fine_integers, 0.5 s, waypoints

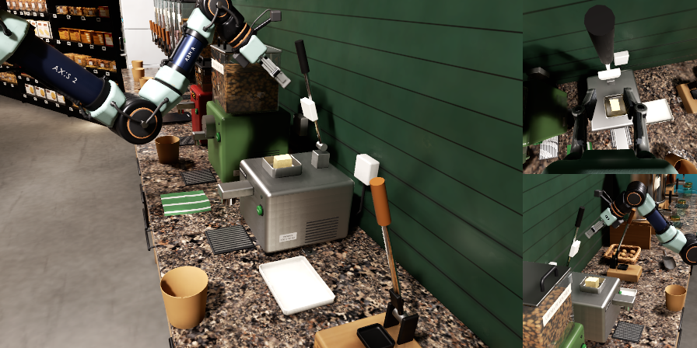R 609 157 456, 72 -6 -69, -13 -99 -5, 45. Camera 220 -753 644, 32 85 -42, 94 -34 3
60911,15658,45629,28692,-2217,12368,4497

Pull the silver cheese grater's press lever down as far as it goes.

65422,15243,50939,28692,-3238,11902,4498
